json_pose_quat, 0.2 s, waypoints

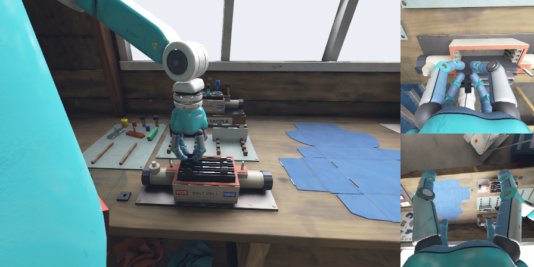R 418 29 480, 0 0 -100, 0 100 0, 126, tips 0 -73 123, 72 0 123, 0 72 123, -72 0 123. L 315 354 86, 0 -1 -100, 100 6 -1, 19, tips 0 16 122, 15 0 122, 0 -16 122, -16 0 122. Base. Head 53 28. Camera 132 73 325, 54 70 -47, 79 -61 0
{"right": {"position": [0.418, 0.029, 0.480], "rotation": [0.001, 0.000, -1.000, 0.000], "gripper": 0.126, "thumb": [0.000, -0.073, 0.123], "index": [0.072, 0.000, 0.123], "middle": [0.000, 0.072, 0.123], "ring": [-0.072, 0.000, 0.123]}, "left": {"position": [0.315, 0.354, 0.086], "rotation": [0.003, 0.684, 0.729, -0.006], "gripper": 0.019, "thumb": [0.000, 0.016, 0.122], "index": [0.015, 0.000, 0.122], "middle": [0.000, -0.016, 0.122], "ring": [-0.016, 0.000, 0.122]}, "base": [0.000, 0.000, 0.000], "head": [0.917, 0.489]}

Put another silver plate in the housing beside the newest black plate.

{"left": {"position": [0.316, 0.353, 0.088], "gripper": 0.023, "thumb": [0.000, 0.017, 0.122], "index": [0.018, 0.000, 0.122], "middle": [0.000, -0.018, 0.123], "ring": [-0.018, 0.000, 0.123]}}
